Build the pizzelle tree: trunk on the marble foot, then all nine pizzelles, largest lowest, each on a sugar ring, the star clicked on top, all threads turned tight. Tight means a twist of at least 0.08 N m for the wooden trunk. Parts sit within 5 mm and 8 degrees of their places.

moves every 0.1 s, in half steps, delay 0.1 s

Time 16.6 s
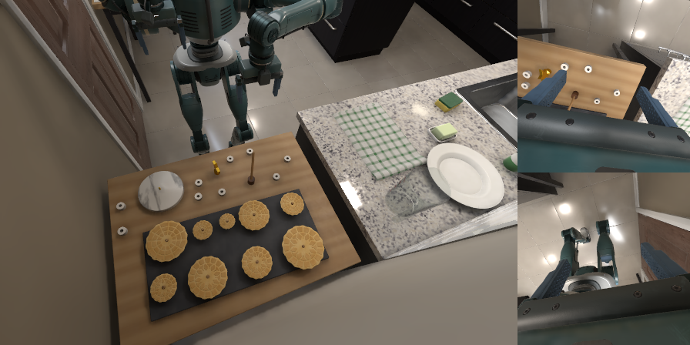C561 R432621424499600499405499468110e358554428 L507635389500600499594500533110e559586443

hold
R500496500 L500496500
R500482500e500482500 L500482500e500482500
R500466500e500464500 L500464500e500464500
R500452500e500454500 L500452500e500452500
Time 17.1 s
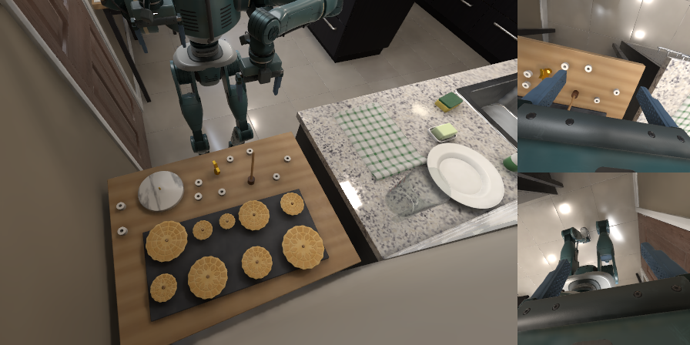C561 R432618424499600500405499468110e358553429 L507632388500600499594500533110e559585443

R500446500e500454502 L500446500e498452500
R500446500e500454502 L500448500e498452500
R500452500e500454502 L500452500e500454500
R500458500e500456500 L500458500e500456500
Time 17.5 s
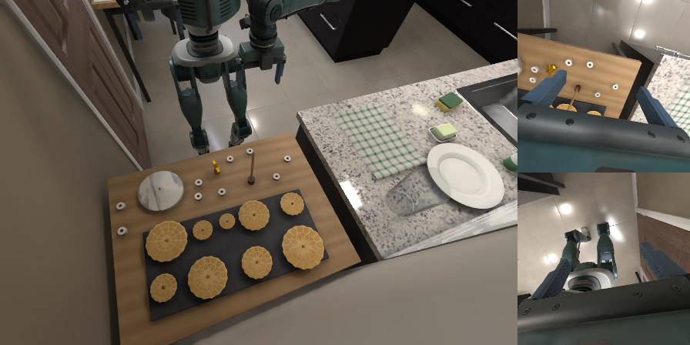C561 R432607424499600499405499468110e358543429 L507621388501600499594500533110e559574443

R500460500e500458498 L500458500e500458500
R500468500e501458496 L500468500e502462500
R500482500e503468496 L500482500e502474498
hold
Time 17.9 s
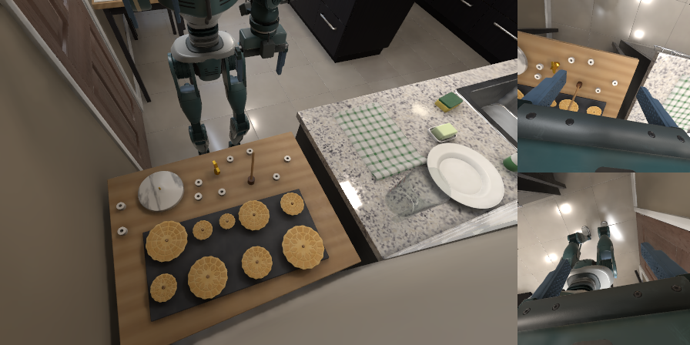C561 R432599424499600499405499468110e358534429 L507613388500600499594500533110e559565443

R500500500
hold
hold
hold
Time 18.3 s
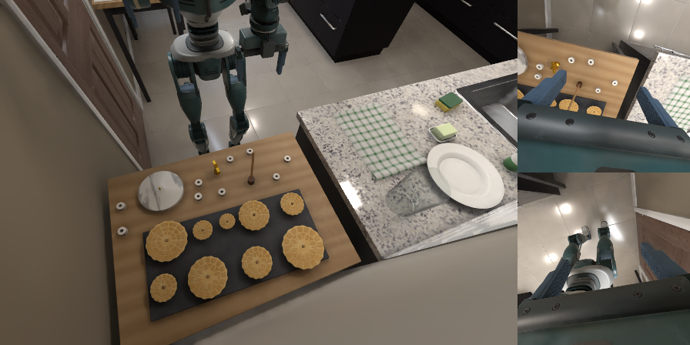C561 R432599424499600500405499468110e358532428 L507613388500600499594500533110e559564443

L498500500500498502500
L496498499499494504500
L490498500500486510500e505496507
L484496499501476518500e508490512
L478492498500464524500e514492515
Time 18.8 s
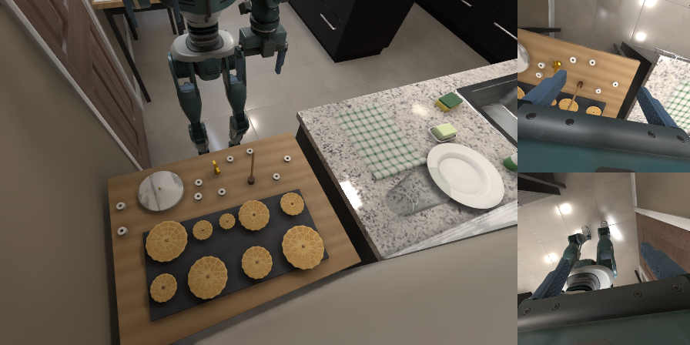C561 R432599424499600499405499468110e358532429 L506613389497600499593503537110e559564443

L472486497502454533500e517490519
L467480494505446540500e520492524
L465470490508436546500e522492526
L464460486513428551500e525490531
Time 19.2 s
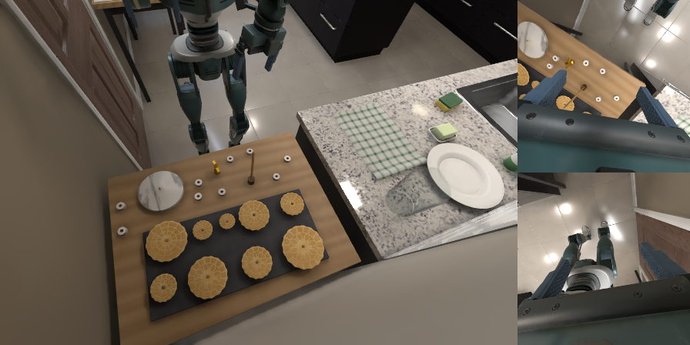C561 R432599424499600500405499468110e358532429 L501611388475597497573521565110e562562447

L467448478518422558500e526488535
L473434471525416565500e528490537
L482422462532410573500e529492542
L497412457537410578500e527492541
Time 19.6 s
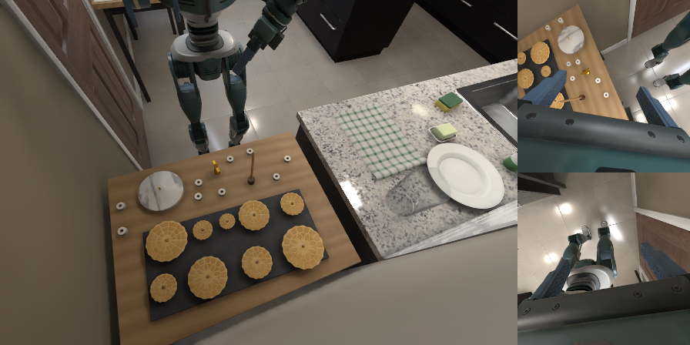C561 R432599424499600499405499468110e358532429 L494600384443580485515529594110e568560454

L513404449540410582500e527494543
L532402445544414587500e525494543
L553402442547418592500e525496545
L571406443546422594500
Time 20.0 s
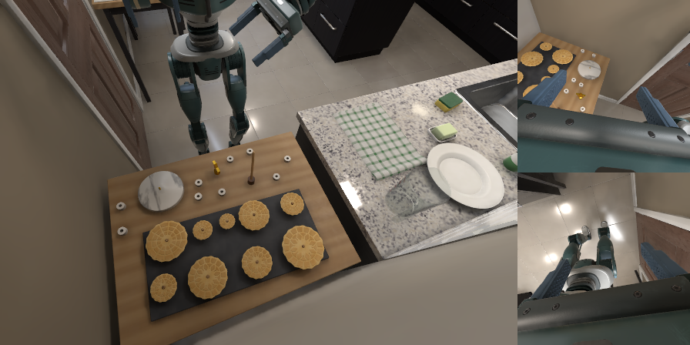C561 R432599424499600500405499468110e358532429 L496581373423547458447488584110e573558463

L586412448546428595500
L597426456541436592500
L606438462537442590500
L605452470532448585500
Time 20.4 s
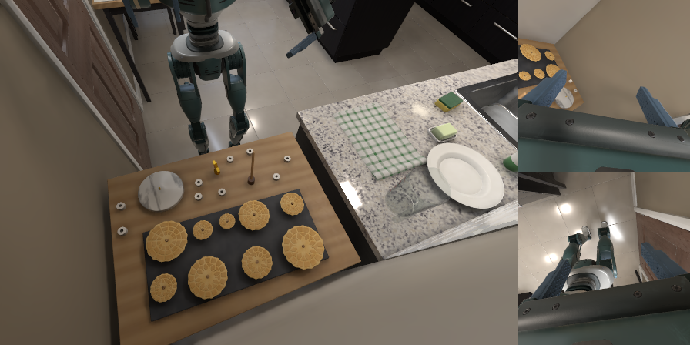C561 R432599424499600499405499468110e358532429 L513563363432516428443427538110e578558472

L600464477527456576500
L590476485521462567500
L579484492517470556500
L562492495513476543500
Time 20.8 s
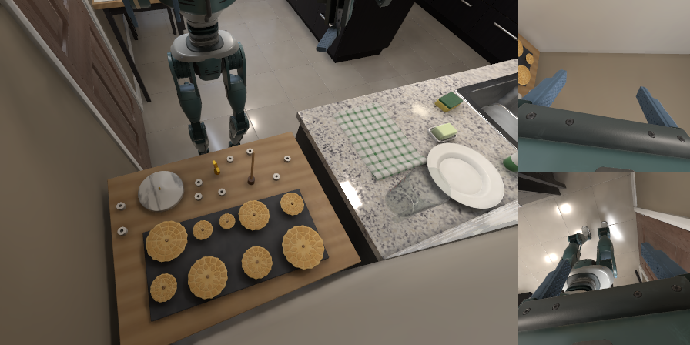C561 R432599424499600499405499468110e358532429 L534555357456500410486401507110e580559478

L543494497507484530500
L522496500503490517500
L508500499
hold
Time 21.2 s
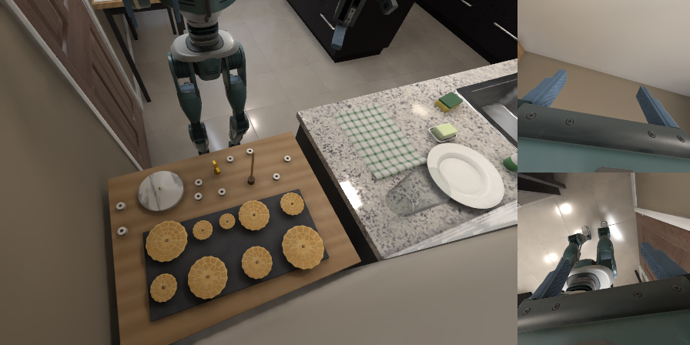C561 R432599424499600499405499468110e358532429 L544554357468497405510401500110e581559481

hold
hold
hold
L504502501502498502500
L516508501504494511500
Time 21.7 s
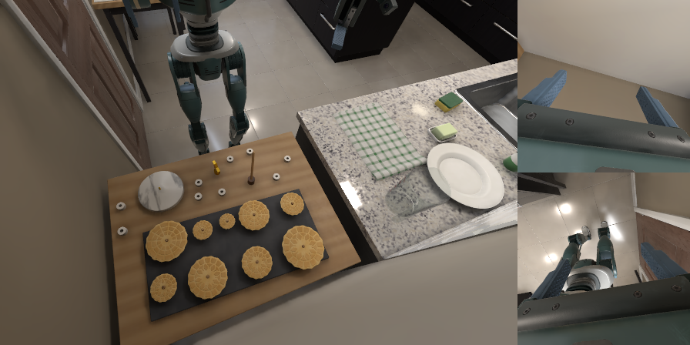C561 R432599424499600499405499468110e358532429 L544554357469497405510401500110e581559481

L534516502508488524500
L552528503512480535500
L570540506516474546500
L583558513523466555500
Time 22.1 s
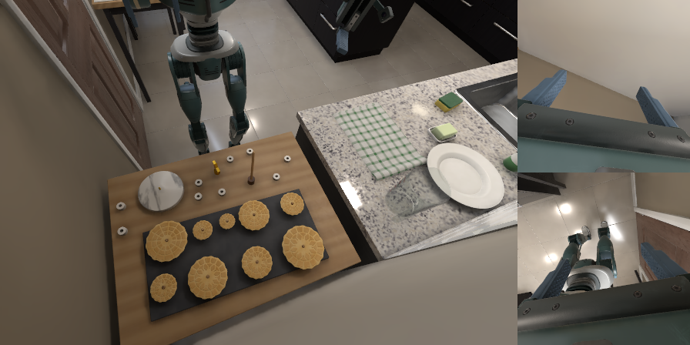C561 R432599424499600499405499468110e358532429 L552558357480499402529404495110e582560483

L597578523527458566500
L603600537530452574500
L606628553534444581500
L602648575539438588500
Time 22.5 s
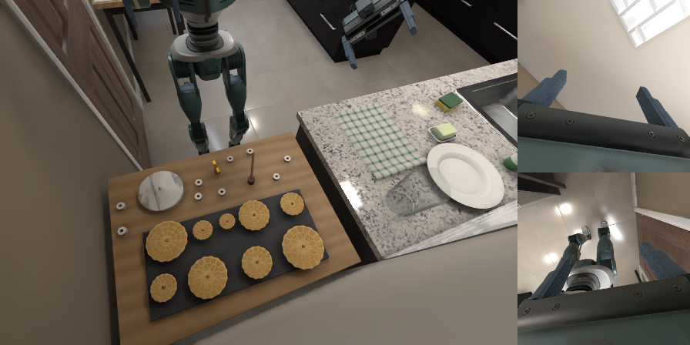C561 R432599424499600499405499468110e358532429 L572576363508516402573432495110e584564489

L595652594538428596500e510528544
L587630605529420599500e506520544
L576596601518416593500e504514537
L564572597509414585500e502514533
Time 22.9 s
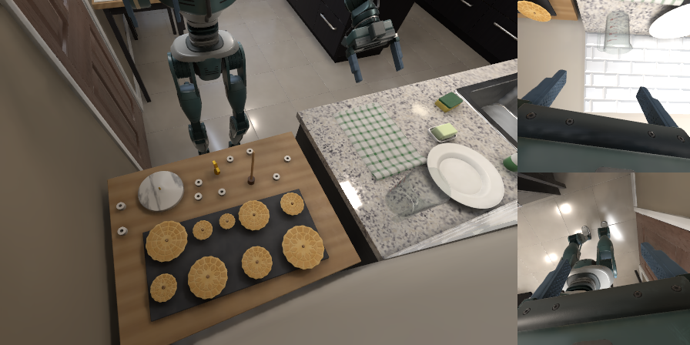C561 R432599424499600500405499468110e358532429 L592604383533553422594491533110e587570499

L553556593504412580500e501510529
L541550592503410576500e500510522
L526546592504410570500e500510522
L514544592505412564500e500512524
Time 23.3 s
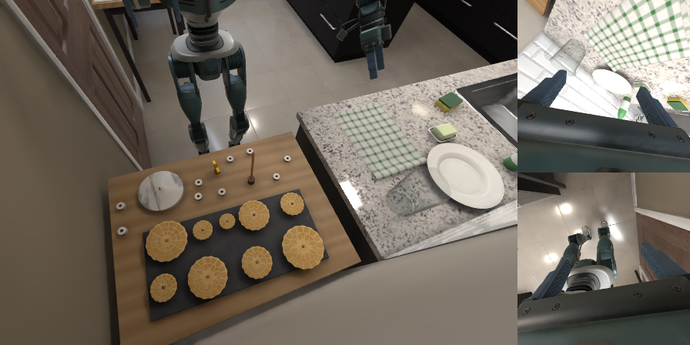C561 R432599424499600499405499468110e358532429 L602617403538577448547532582110e587573505

L505538588506414560500
L497534585507416554500
L488528579510422548500
L481524574513428543500
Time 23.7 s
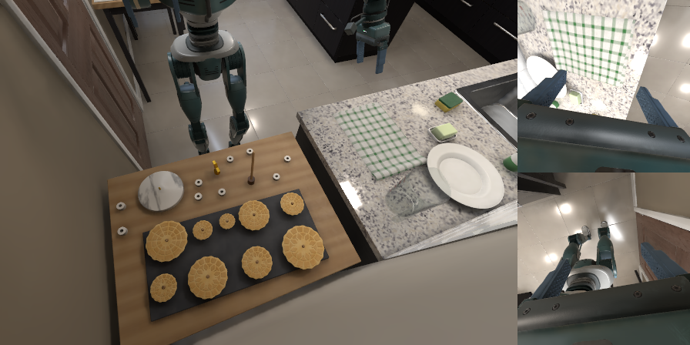C561 R432599424499600500405499468110e358532429 L602624421527592473477533591110e587576511

L478518567514436537500
L479514559515442531500
L479510549514450527500
L481506541512458522500
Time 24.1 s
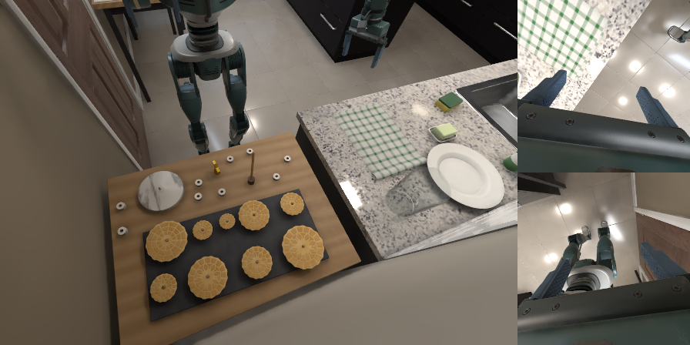C561 R432599424499600499405499468110e358532429 L598628435511599491432514572110e587580514

L484504534509468516500
L488502524508478512500
L491500515507486507500
hold
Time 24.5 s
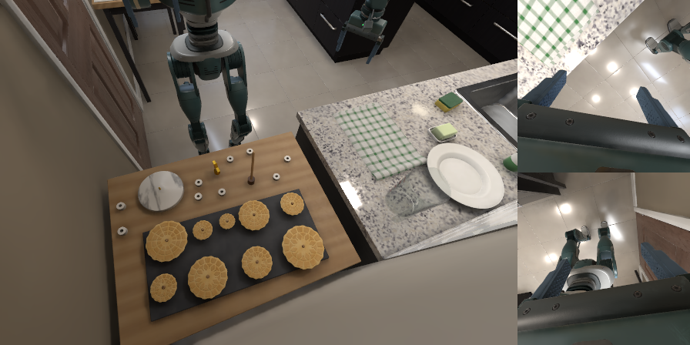C561 R432599425499600499405499468110e358532429 L595628442501600499417501556110e587581516

hold
hold
B499501495
B498505483
B496509467
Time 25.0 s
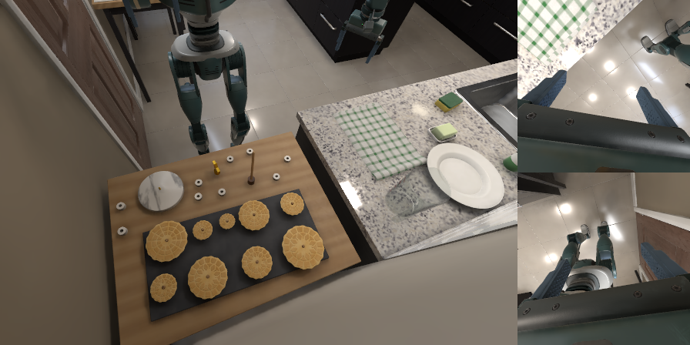C561 R431599425499600499405499468110e358532429 L594628441500600500417500555110e587581516

B495514452
B494517440
B493519431
B492520427
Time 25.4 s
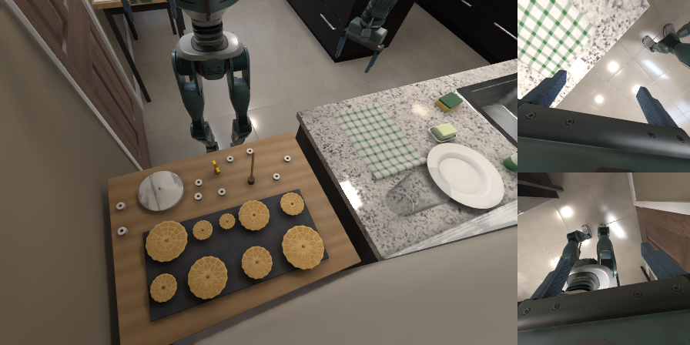C561 R427599431499600500402499481110e355532445 L591628427500600500424500566110e593581502

B492520430
B493518435
B494515445
B496511458
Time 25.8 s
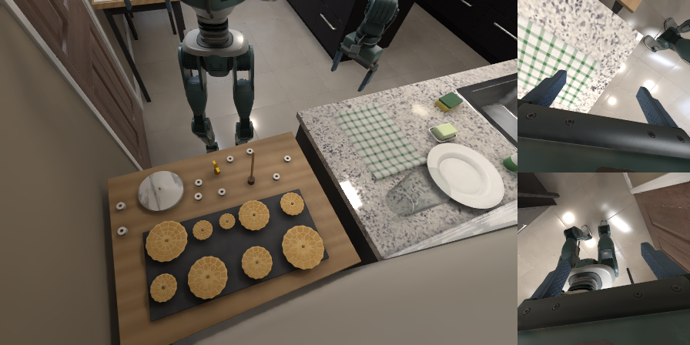C561 R422599443499600500400499501110e354532471 L582628406500600500440500580110e599581478

L498500500 B498507475
hold
hold
hold
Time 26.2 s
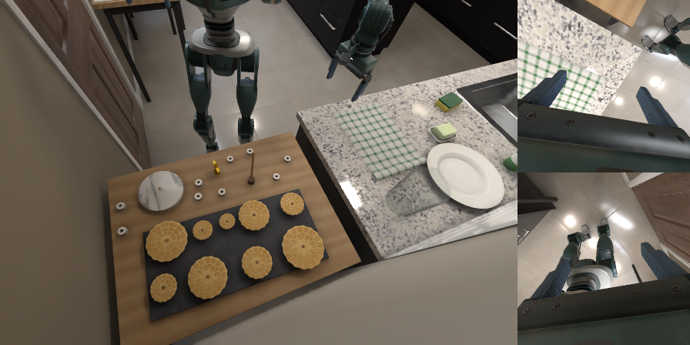C561 R421599448499600500400499510110e355532482 L576628398500600500447500585110e600581468

hold
hold
hold
E512500
E537501
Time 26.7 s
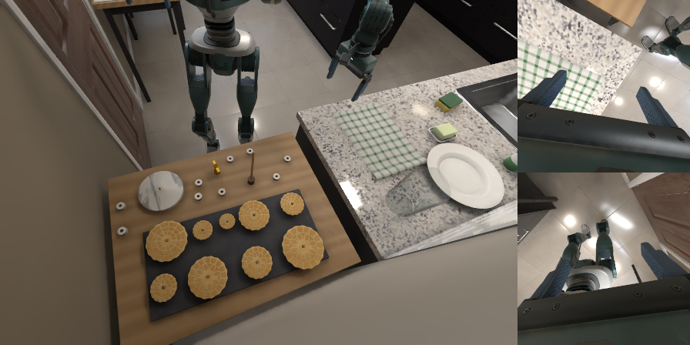C561 R421599448499600500400499509110e355532482 L576628398500600500446500584110e600581469

E571502
E603503
E621503
E623503
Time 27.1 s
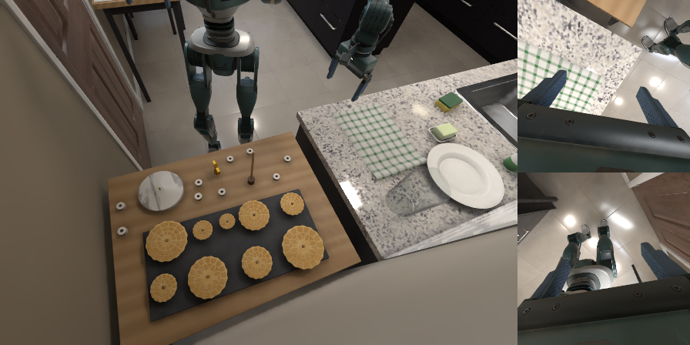C561 R421599448499600500400499509110e355532482 L576628398500600500446500584110e600581469

E606503
E574502
hold
hold
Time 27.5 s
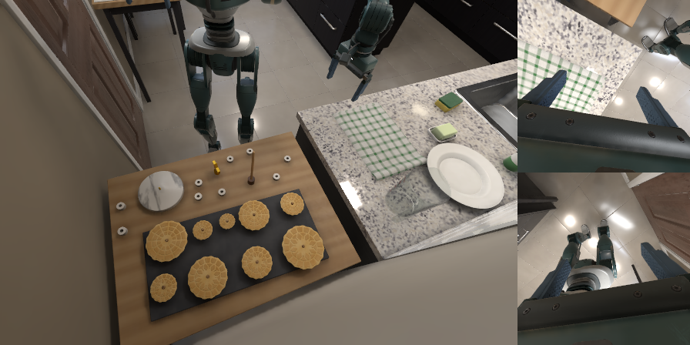C561 R421599448499600500400499509110e355532482 L576628398500600500446500584110e600581469

hold
hold
hold
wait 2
B503499496
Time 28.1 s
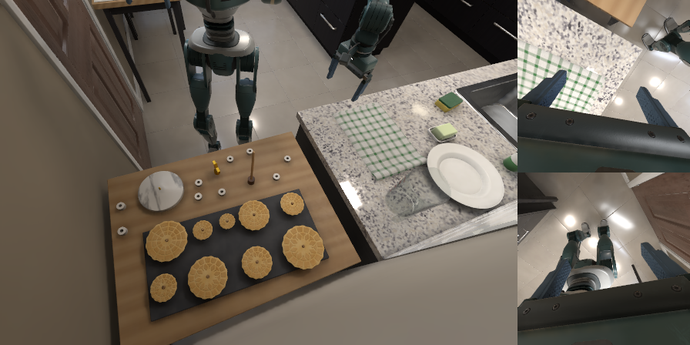C561 R421599448499600500400499509110e355532482 L576628398500600500446500584110e600581469

B509495484
B518490467
B526485451
B532481439
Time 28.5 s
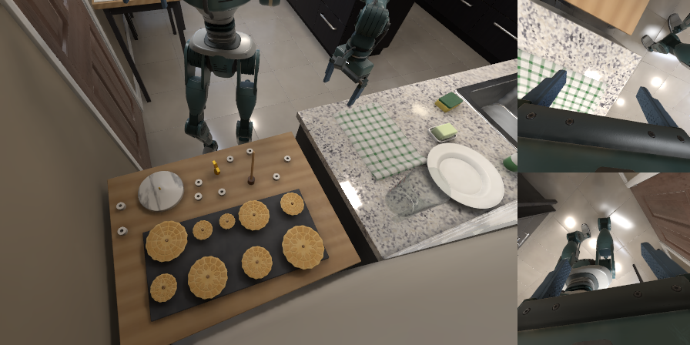C561 R417599447499600500401499514110e352532484 L570629390500600500450500587110e596581459

B535478431
B537477429
B536478431
B533480436
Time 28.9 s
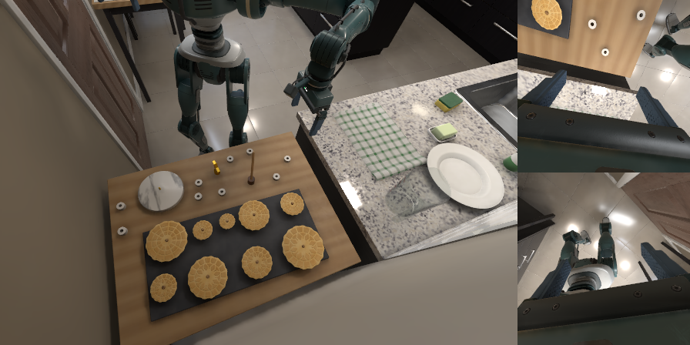C561 R396599445499600500405499532110e340532493 L536629359500600500468500595110e575581423

B527484446
B521488460
B512493477
hold
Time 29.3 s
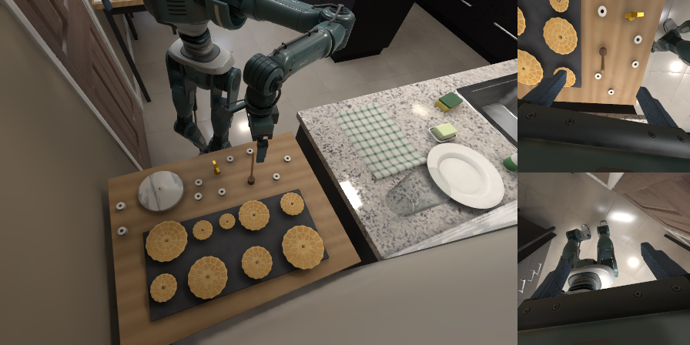C561 R379599445499600500412499547110e332532502 L503628339501600500483500599110e552581395

hold
hold
hold
hold
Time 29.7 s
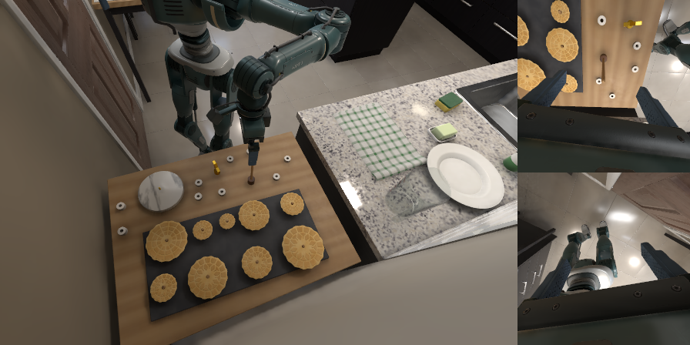C561 R378599446499600500412499548110e331532503 L501628338500600500485500599110e550581393

hold
hold
L517536508500500500460
L533572511500500500460
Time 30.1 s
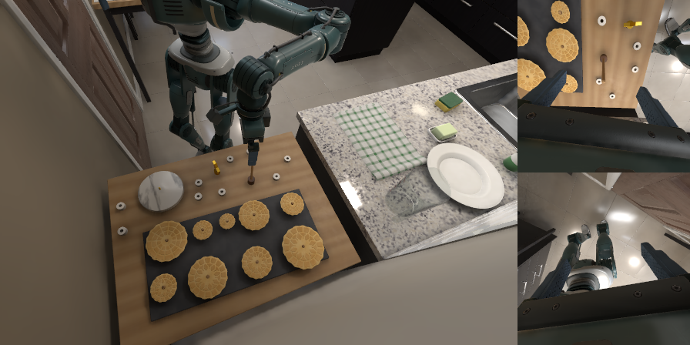C561 R378599446499600500412499548110e331532503 L501628338500600500485500599110e550581393

L529582511500500500460
L512570503500500500460
L500562500500500498460
L498558500
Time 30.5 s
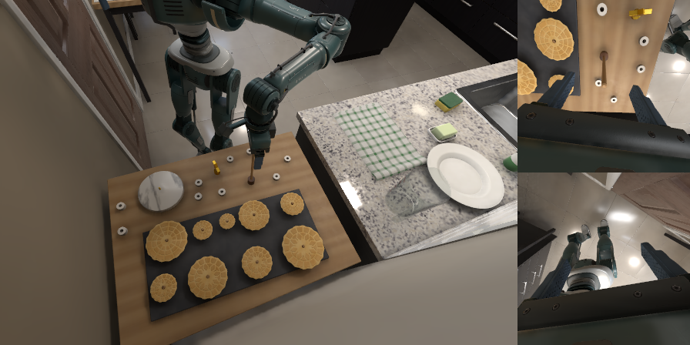C561 R378599446499600500412499548110e331532503 L505643339500600500485500599082e553586397

L500542500
L502526500500500502460
L500510500500500502460
L500504500500500500460
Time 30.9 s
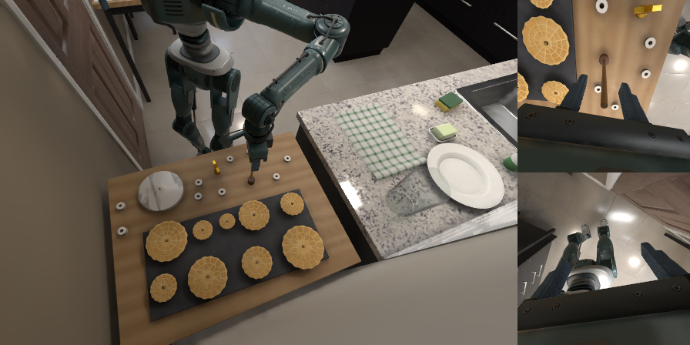C561 R378599446499600500412499548110e331532503 L505652339500600500485500599046e552586396

L500502500500500500463
hold
hold
hold
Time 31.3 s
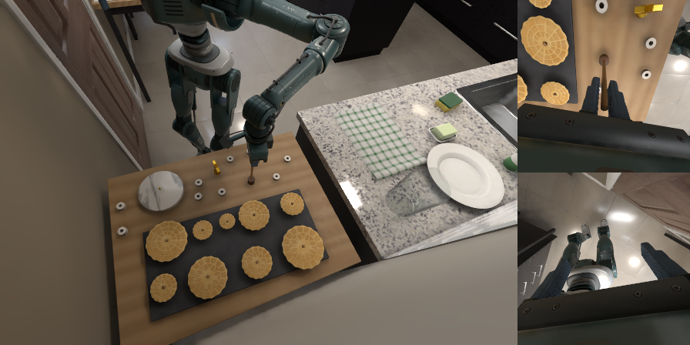C561 R378599446499600500412499548110e331532503 L505653339500600500485500599010e552586396

L498474500
L492450499
L460446496
L425458490500498500500
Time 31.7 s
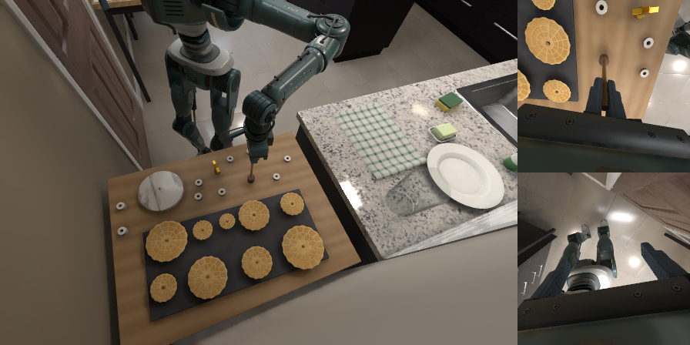C561 R378599446499600500412499548110e331532503 L505648339500600500485500599007e553586397

L401472486
L393482485500498500500
L391488485
L393490485
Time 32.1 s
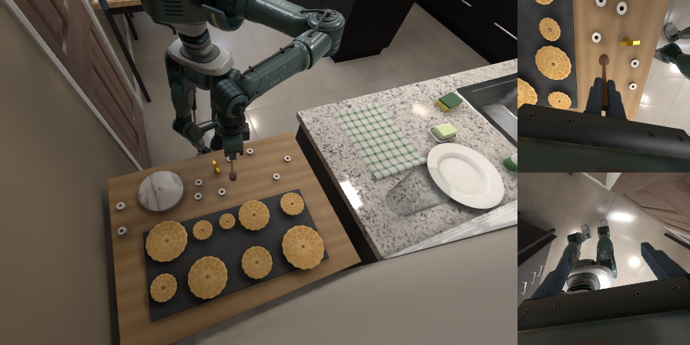C561 R378599446499600500412499548110e331532503 L487642337501600500484500599007e543578385

L391492485500498502500
L393494485
L393494487
L393494487
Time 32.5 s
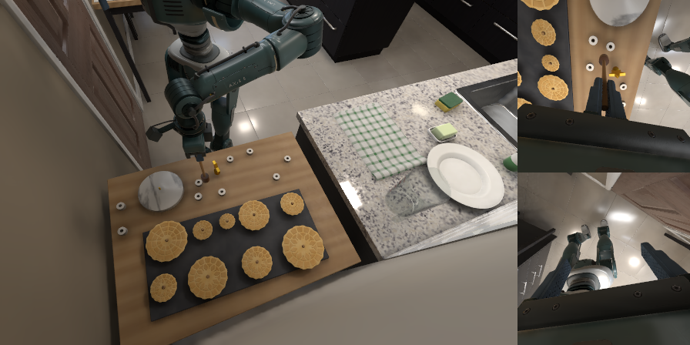C561 R378599446499600500412499548110e331532503 L464640334500600500482500598007e527572373

L391496487500498500500
L397498486e405490470
L413500487e418492480
L437502492498498502500
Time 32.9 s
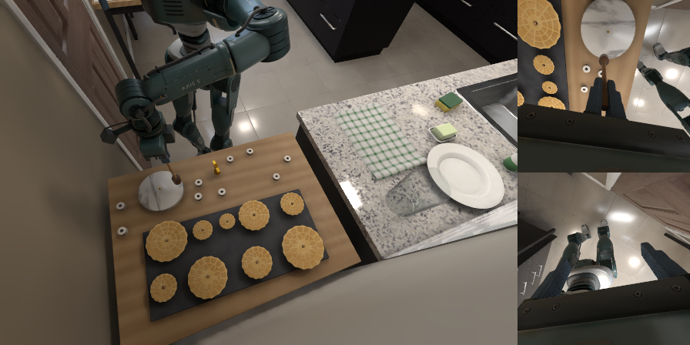C561 R378599446499600500412499548110e331532503 L442639331501600501481499598007e506569365

L464502496
hold
hold
hold
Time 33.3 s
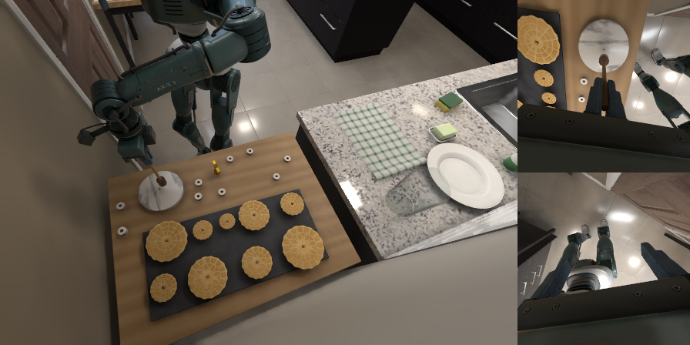C561 R378599446499600500412499548110e331532503 L433640330500600500480500598007e498569363

hold
hold
L502500498
hold
hold
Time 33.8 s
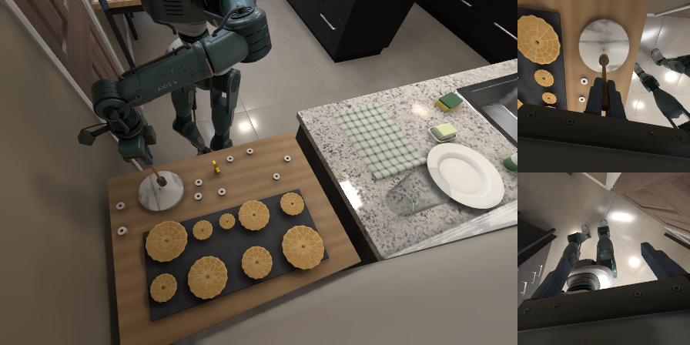C561 R378599446499600500412499548110e331532503 L433639330500600500481500598007e499569363

hold
L488502497
L477506492
L477512492
L484518494
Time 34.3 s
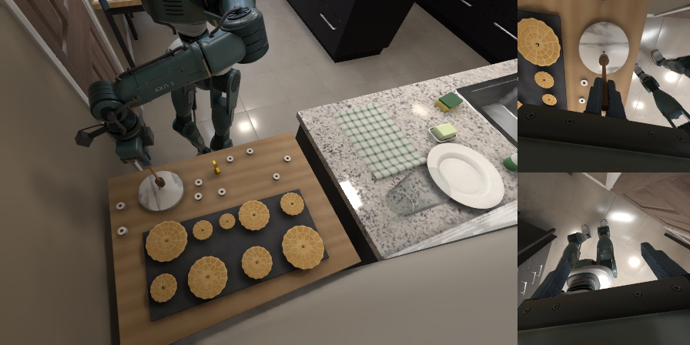C561 R378599446499600500412499548110e331532503 L431640329500600500480500598007e496570363

L494526497
L498532498
L500526500
hold
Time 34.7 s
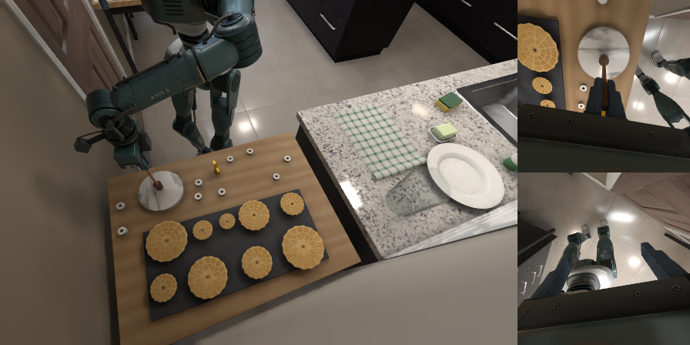C561 R378599446499600500412499548110e331532503 L429645328500600500481500598007e494572362

hold
hold
L502506502500544500500
L502506502498588500500e500506498
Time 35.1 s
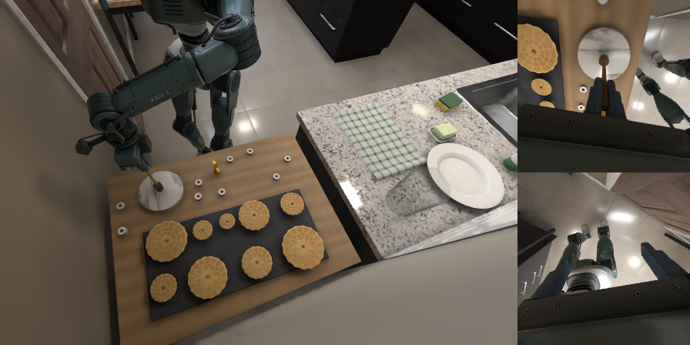C561 R378599446499600500412499548110e331532503 L429646328500600500481500598007e493573362

L502506502498608500500
L502506502498610500500
L504506502498610500500e504508498
L504508502498610500500
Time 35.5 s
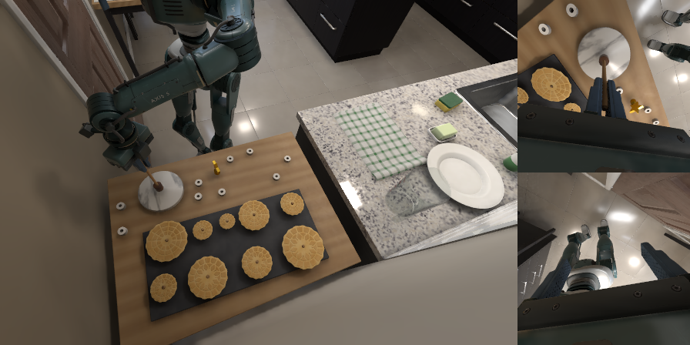C561 R378599446499600500412499548110e331532503 L429646328500600500547500588007e494574362

L504508502498610500500
L504508502498610498500e500508498
L504508502498610498500e504504500
L504510504498610498500e500508498
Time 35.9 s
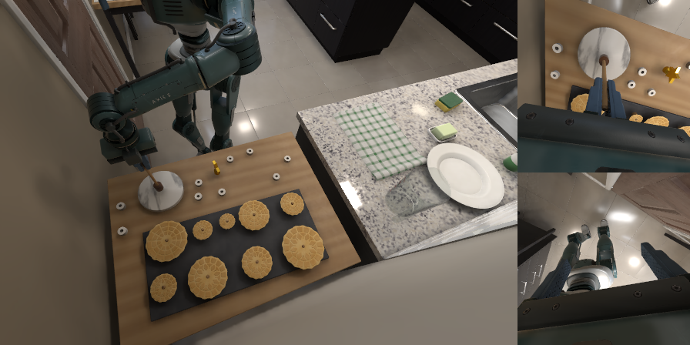C561 R378599446499600500412499548110e331532503 L429646328500600500596500529007e494576362

L504510502498610500500e504510498
L504510502500610500500e502512498
L504510502498610500500e504512498
L504510504498610498500e504506500
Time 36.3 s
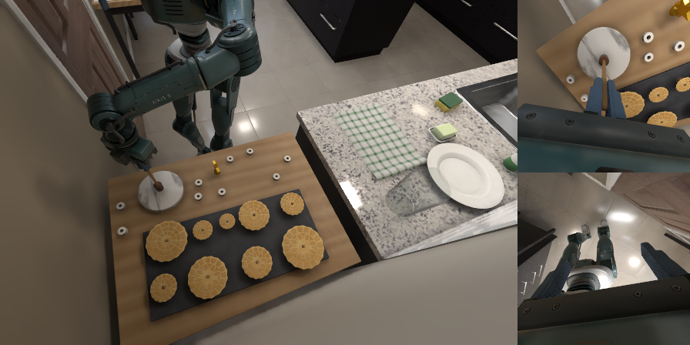C561 R378599446499600500413499548110e331532503 L429645328500600500589500454007e494577362

L506510505498610500500e504508498
L506510503498610500500e504508498
L506510503498610498500e506508501
L504510502498610498500e504508500
